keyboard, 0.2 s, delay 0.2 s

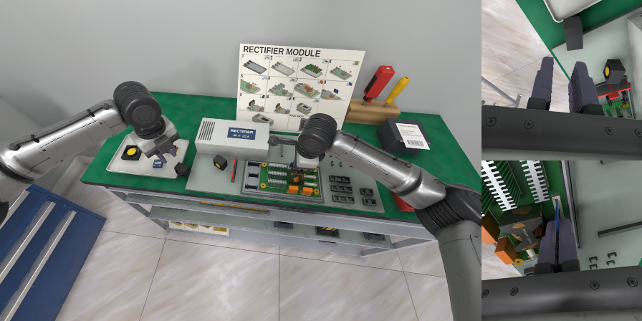R 192 514 325, 4 99 13, 13 -14 98, 1. L -213 434 308, 0 100 0, 71 0 71, 21. Camera 585, 0 84 55, 100 0 0

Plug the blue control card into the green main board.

R> d1 f2 s1 j1 x1
